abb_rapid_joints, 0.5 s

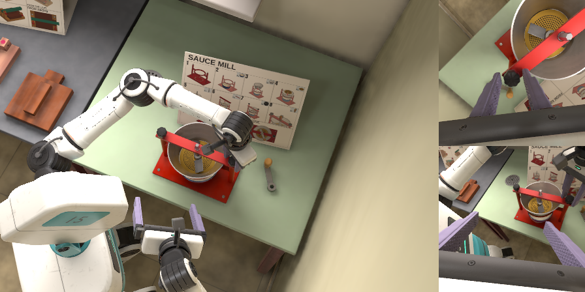R joints 88 22 -25 116 -72 101 41, 306 -5 395, 7 74 -67, 89 -35 -30, 128. L joints 106 20 -87 70 -78 102 -112, 534 114 205, 0 0 -100, -28 96 -1, 42. Torso joints 304. Base. Camera 300 -334 1651, 14 33 -94, 95 -32 2
T_ROB_R: MoveAbsJ [87.5,21.6,-24.9,116.3,-72.4,100.7,40.6], vmax, fine, tool0;
T_ROB_R: g_MoveTo 128.0;
T_ROB_L: MoveAbsJ [106.4,20.4,-87.5,70.1,-78.2,102.4,-112.4], vmax, fine, tool0;
T_ROB_L: g_MoveTo 41.9;
Set_torso [304.1];
Set_base [0.0,0.0,0.0];

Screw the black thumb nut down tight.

T_ROB_R: MoveAbsJ [87.6,21.5,-24.9,116.3,-72.4,100.7,40.6], vmax, fine, tool0;
T_ROB_L: MoveAbsJ [109.0,20.6,-91.8,70.3,-74.8,100.0,-50.6], vmax, fine, tool0;
Set_base [-0.1,0.0,0.0];
